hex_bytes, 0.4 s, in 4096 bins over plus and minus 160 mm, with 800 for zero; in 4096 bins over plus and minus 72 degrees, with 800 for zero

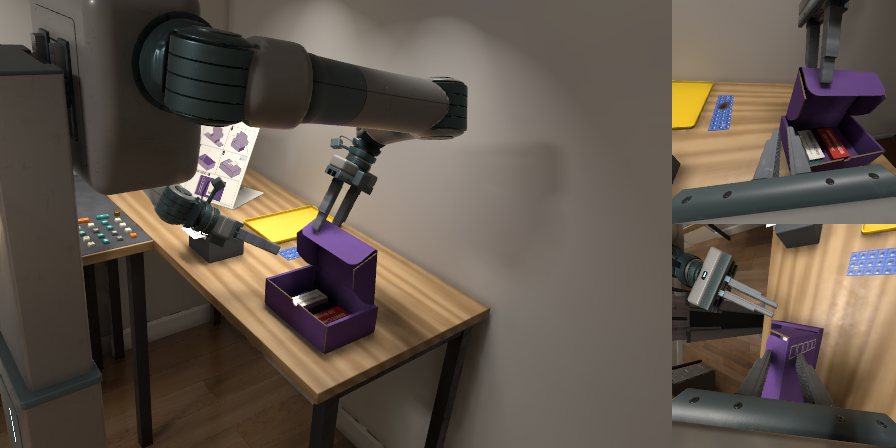R 31 566 1199, -36 88 -31, 68 48 56, 45. L -92 635 1208, 82 49 31, 48 -28 -83, 13. Base. Camera 766, 4 42 91, 100 -10 0

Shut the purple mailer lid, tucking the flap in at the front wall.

8047FF7FE800800800A7C8E5607B7169B5EA6D6E60800800800
